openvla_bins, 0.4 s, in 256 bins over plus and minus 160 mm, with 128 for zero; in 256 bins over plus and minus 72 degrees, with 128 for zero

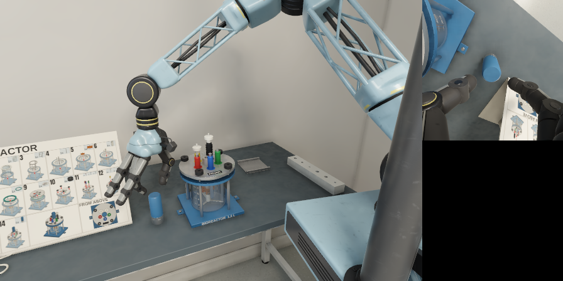R -175 128 772, 0 94 33, -64 25 -73, 49, tips 0 -37 176, 30 125 157, 0 35 178, -30 122 159. Base. Camera 535, -4 -93 -37

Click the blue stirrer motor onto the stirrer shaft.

129 156 138 128 128 128 82 128 128 128 128 128 128 128 128 128 128 128 128 128 128 128
